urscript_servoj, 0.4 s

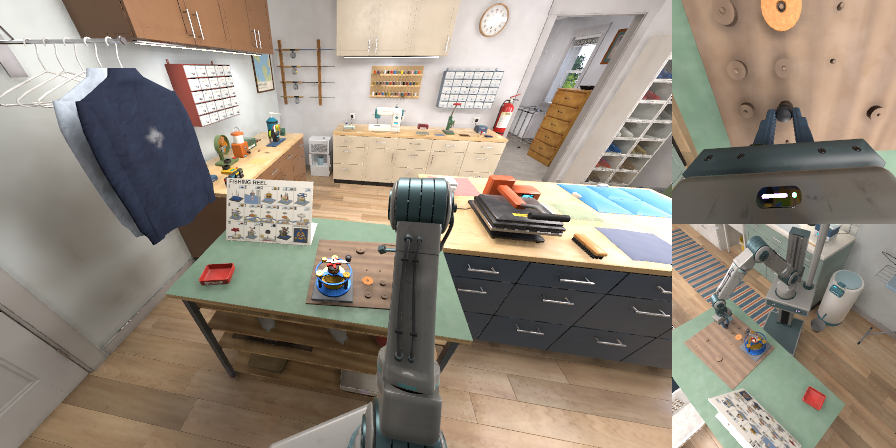R joints 27 36 -10 103 10 41 -113, 493 -291 880, 0 0 -100, 94 -35 0, 24. Torso joints 510. Base. Camera 23 123 1541, 78 -26 -57, -31 -95 0
servoj([0.4682, 0.6369, -0.1825, 1.7959, 0.1782, 0.7160, -1.9675])
rq_move(200)
set_torso([0.510])
set_base([0.000, 0.000, 0.0000])

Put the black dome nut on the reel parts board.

servoj([0.4688, 0.6426, -0.1821, 1.7953, 0.1804, 0.7108, -1.9694])
rq_move(254)
set_base([0.000, 0.000, -0.0003])
